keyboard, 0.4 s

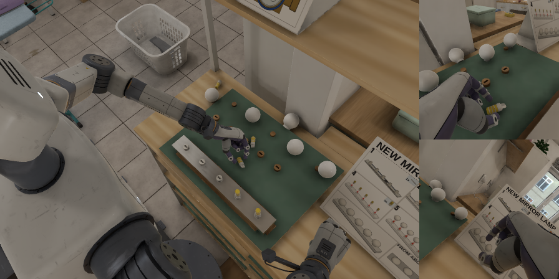R 205 887 231, 28 88 38, 51 -47 72, 13, tips 15 27 124, 15 67 126, 6 44 74, -10 40 66, -21 39 59. L -11 984 517, 20 85 -49, -93 0 -37, 13, tips 15 -27 124, 15 -66 126, 7 -44 74, -10 -40 66, -21 -39 59. Base. Camera 1022, -10 85 52, 99 12 0

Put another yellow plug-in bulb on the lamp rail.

L> d2 f9 s6 x1
